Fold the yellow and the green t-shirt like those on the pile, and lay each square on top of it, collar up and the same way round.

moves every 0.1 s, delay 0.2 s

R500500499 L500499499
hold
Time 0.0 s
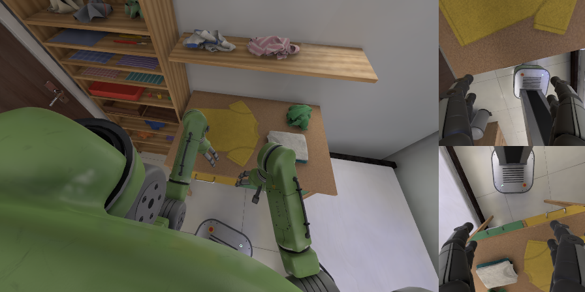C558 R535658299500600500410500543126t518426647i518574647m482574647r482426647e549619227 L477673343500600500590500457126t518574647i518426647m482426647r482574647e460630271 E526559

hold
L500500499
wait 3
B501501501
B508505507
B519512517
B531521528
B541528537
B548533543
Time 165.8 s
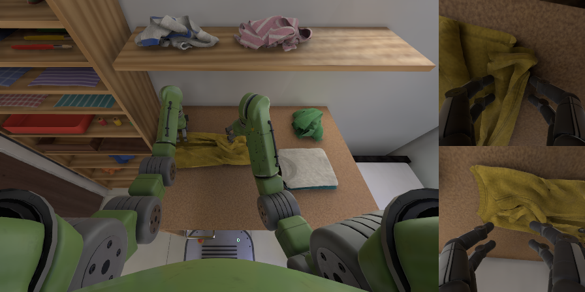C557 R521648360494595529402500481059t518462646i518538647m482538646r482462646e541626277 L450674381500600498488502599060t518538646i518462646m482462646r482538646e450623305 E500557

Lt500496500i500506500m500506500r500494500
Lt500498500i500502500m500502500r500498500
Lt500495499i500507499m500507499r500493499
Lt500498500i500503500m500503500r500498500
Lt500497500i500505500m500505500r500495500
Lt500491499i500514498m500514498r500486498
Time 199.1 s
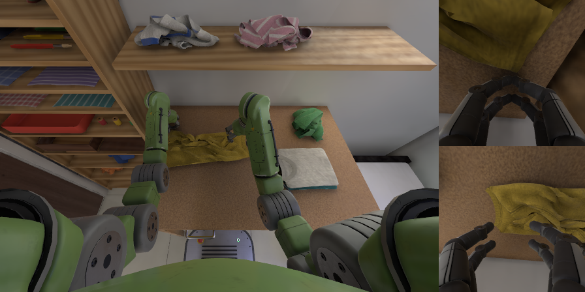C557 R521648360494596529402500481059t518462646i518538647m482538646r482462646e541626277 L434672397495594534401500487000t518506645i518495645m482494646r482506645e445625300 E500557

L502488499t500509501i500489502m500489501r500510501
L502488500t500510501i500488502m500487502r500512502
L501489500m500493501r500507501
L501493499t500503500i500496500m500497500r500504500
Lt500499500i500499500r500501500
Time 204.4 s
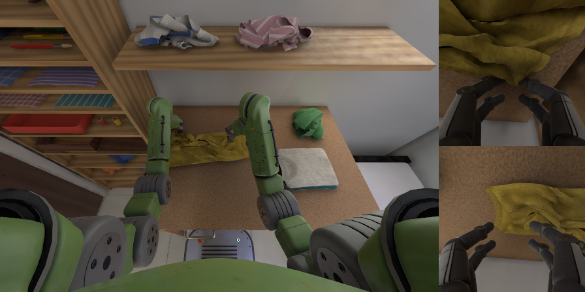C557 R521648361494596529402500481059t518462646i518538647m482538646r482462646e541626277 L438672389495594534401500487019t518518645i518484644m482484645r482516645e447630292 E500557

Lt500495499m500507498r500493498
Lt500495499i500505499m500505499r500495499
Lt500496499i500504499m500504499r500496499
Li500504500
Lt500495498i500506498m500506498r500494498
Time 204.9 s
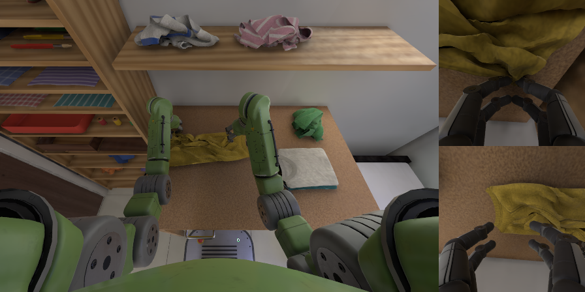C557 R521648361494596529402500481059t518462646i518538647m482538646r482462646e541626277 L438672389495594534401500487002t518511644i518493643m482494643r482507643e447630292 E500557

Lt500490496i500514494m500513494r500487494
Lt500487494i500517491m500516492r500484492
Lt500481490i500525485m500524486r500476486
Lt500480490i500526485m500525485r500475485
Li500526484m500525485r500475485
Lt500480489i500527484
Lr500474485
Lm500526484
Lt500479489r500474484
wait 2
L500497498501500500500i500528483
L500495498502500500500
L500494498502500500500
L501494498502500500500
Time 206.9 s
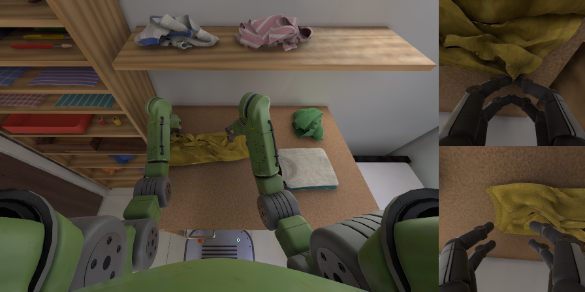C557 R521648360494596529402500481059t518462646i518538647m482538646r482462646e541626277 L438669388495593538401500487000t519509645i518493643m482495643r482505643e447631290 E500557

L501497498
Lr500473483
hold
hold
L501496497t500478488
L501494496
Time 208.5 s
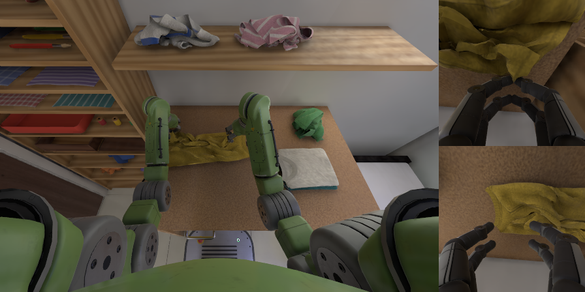C557 R521648360494596529402500481059t518462646i518538647m482538646r482462646e542626276 L439665385495592539401500487000t519510645i518495644m482496643r482505643e447631287 E500557

Lt500477487m500528482
L502495499499500500500
L503496502498500500500
L503497503497500500500
L503497503497500500500
L503499504497500500500
L503500504497500500500
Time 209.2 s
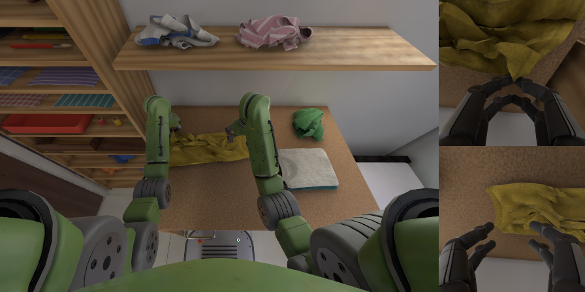C557 R521648360494596529402500481059t518462646i518538647m482538646r482462646e541626276 L439666387495593537401500487000t519509645i518495644m482495643r482505644e447630290 E500557

L502500504t500477487
L502500505498500500500
L502501505498500499500
L502502504498500499500
L502502504497500500500
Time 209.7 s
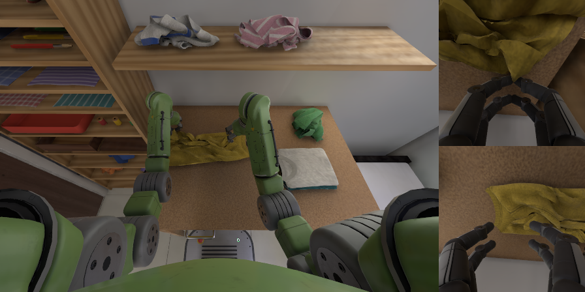C557 R521648360494595529402500481059t518462646i518538647m482538646r482462646e541626277 L440667390496594533401500488000t519509645i518495644m482495643r482505644e447627295 E500557

L502502505
L503502504498500500500i500529481
L505501504498500499500
L505501504498500499500
L505501504498500500500
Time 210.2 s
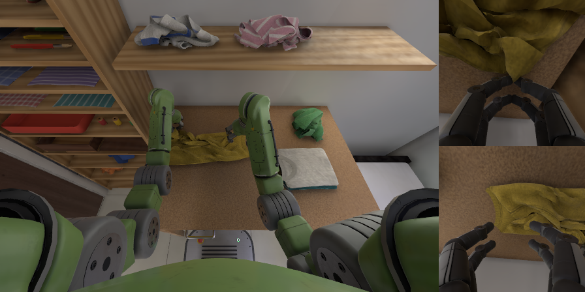C557 R521648360494596529402500481059t518462646i518538647m482538646r482462646e541626277 L441668393496596528401500488000t519509645i518495644m482495643r482505644e447624300 E500557

L505501504498500500500
L505500503498500500500
L504499502
L502499500
hold
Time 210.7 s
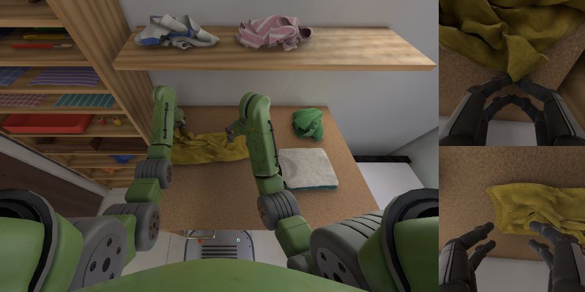C557 R521648360494596529402500481059t518462646i518538647m482538646r482462646e541626277 L443669395497597525401500488000t519509645i518495644m482495643r482505644e448622303 E500557

hold
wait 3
L500498495
L498498492
L497499490
L497499490i500528481
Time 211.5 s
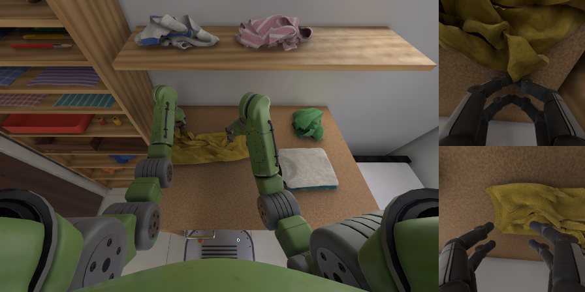C557 R521648360494596529402500481059t518462646i518538647m482538646r482462646e541626277 L443669394497597525401500488000t519509645i518495644m482495643r482505644e448623302 E500557

L498499493t500483491i500521488m500521489r500479489
L499499497t500495497i500505497m500504498r500495498
Lt500506501i500491502m500490503r500509503
Lt500507501i500489502m500489502r500510502
Lt500507502i500488503m500491502r500509502
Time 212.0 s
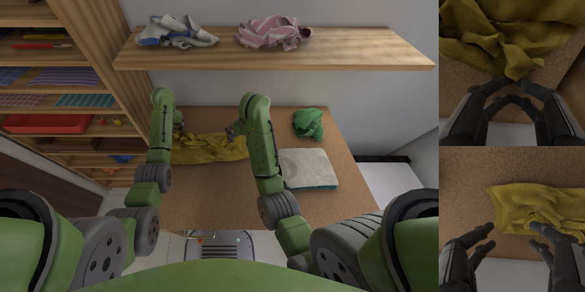C557 R521648360494596529402500481059t518462646i518538647m482538646r482462646e541626277 L442669391497597525401500488000t519510645i518494644m482494644r482506644e447624300 E500557

Lt500503501i500494502
Li500499500
Lt500502499i500498499m500497500r500504500
Lt500503499i500497499m500496500r500505500
Lt500503500i500497500r500504500
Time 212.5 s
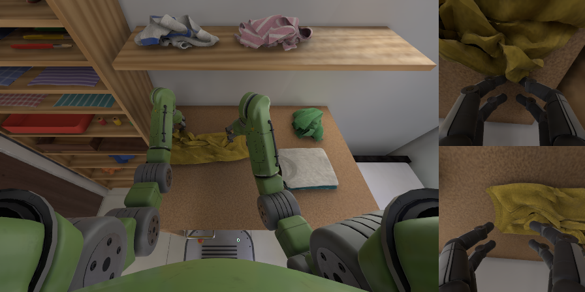C557 R521648360494595529402500481059t518462646i518538647m482538646r482462646e541626277 L442669391497597525401500488018t519517647i518483646m482484647r482516646e447624300 E500557

hold
Lt500503500i500497500m500496500r500503500
Lt500504500i500495500m500495500r500504500
Lm500496500
hold
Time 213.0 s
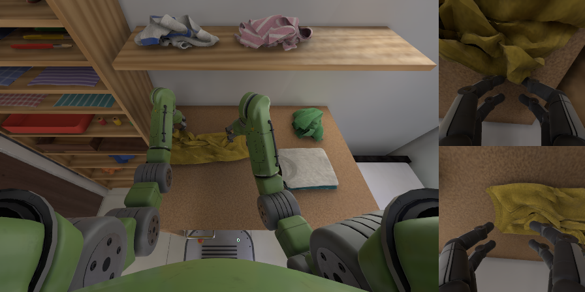C557 R521648360494596529402500481059t518462646i518538647m482538646r482462646e541626277 L442669391497597525401500488028t519522646i518478646m482478647r482522646e447624300 E500557

Lt500503500i500497500m500497500r500503500
Lt500504500i500496500m500496500r500505500
Lr500504500
Lt500502500
hold
L500495500
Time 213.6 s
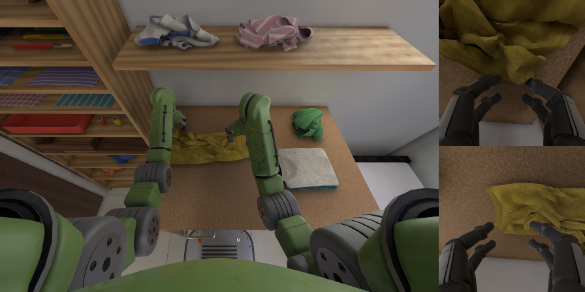C557 R521648360494596529402500481059t518462646i518538647m482538646r482462646e541626277 L442669391497597525401500488039t519528647i518473646m482473647r482528647e447624300 E500557

L499491501501500500500
L498488501502500500500
L498488501502500500500
L499488501502500500500
L499489502502500500500
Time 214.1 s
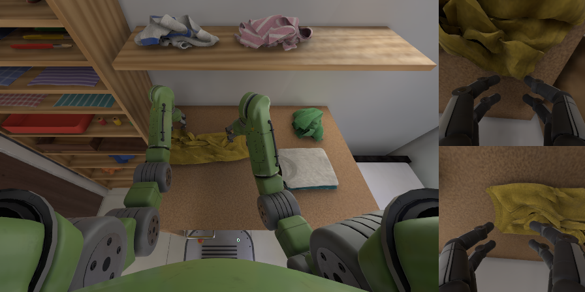C557 R521648360494596529402500481059t518462646i518538647m482538646r482462646e541626277 L441665392497596527401500488040t519528647i518472646m482472647r482528647e447623300 E500557

L498489502
L498489502502500501500t500497500i500502500m500503500r500497500
L498492505502500501500t500497499i500504499m500504499r500496499
L498496508502500500500t500491498i500512497m500513497r500487497
L497497510502500500500t500496500i500503500m500504500r500496500
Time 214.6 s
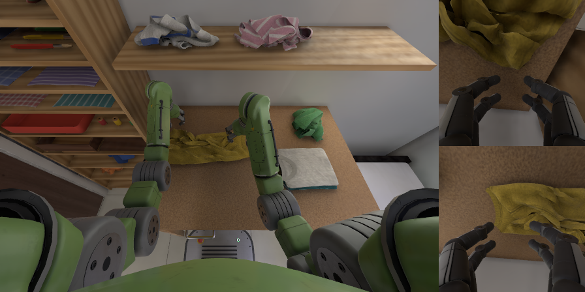C557 R521648360494596529402500481059t518462646i518538647m482538646r482462646e541626277 L440660394496595530401500488036t519526646i518474646m482474646r482526646e447622301 E500557

L496497510503500500500t500497501i500502501m500503501r500497501
L496497510503500501500t500498501i500501502m500501501r500499501
L497496509t500497501i500503501
L499497505502500500500t500498499i500503499m500503499r500497499
Lt500493498i500510497m500511497r500489497e499503503
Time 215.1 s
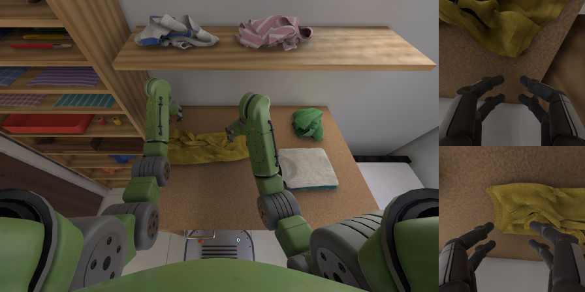C557 R521648360494595529402500481059t518462646i518538647m482538646r482462646e541626277 L439659400496594533401500488023t519519647i518480647m482481646r482519646e446620305 E500557

Lt500499500i500501500m500500501r500500501
Lt500501501
R499500499t500497500i500503500m500503500r500497500
R492501501499497500500 L501499499
R484502503498494499500 Lm500499500
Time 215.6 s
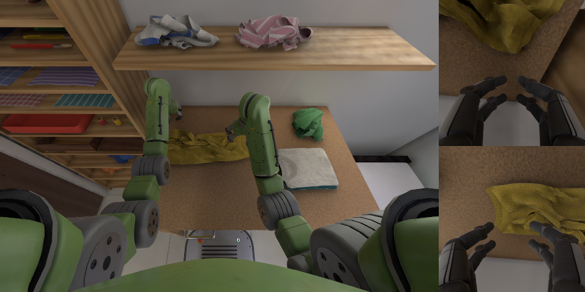C557 R521648360494596529402500481061t518462646i518538647m482538646r482461646e541626277 L438659401496594534401500488019t519517646i518483646m482483647r482518647e446620305 E500557

R480502505497492499500t500496500i500504500m500504500r500496500
R479502505497492499500t500497500i500503500m500503500r500498500
R479502504498492499500t500495500i500505500m500506500r500495500
R480503504498492499500t500498500i500502500m500503500r500498500
R480502504498492499500t500494500i500506500m500506500r500494500
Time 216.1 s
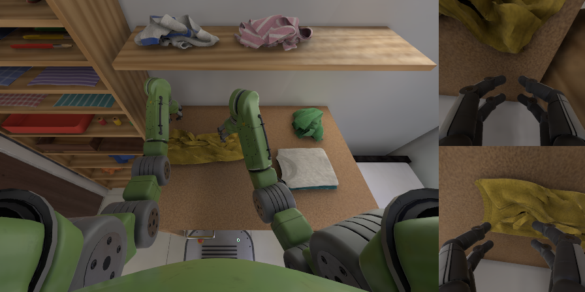C557 R511650363493597523405501468071t518456646i518543647m482544646r482457646e537623282 L438659401496594534401500488019t519518647i518482646m482482647r482518647e446620304 E500557

R480502504498492499500t500498500i500503500m500502500r500497500
R480503504497492499500t500494500i500507500m500506500r500493500
R480502504497492500500t500498500i500502500m500502500r500498500
R480502504498493500500t500493500i500507500m500507500r500493500
R480502504498493499500t500498500i500502500m500502500r500498500
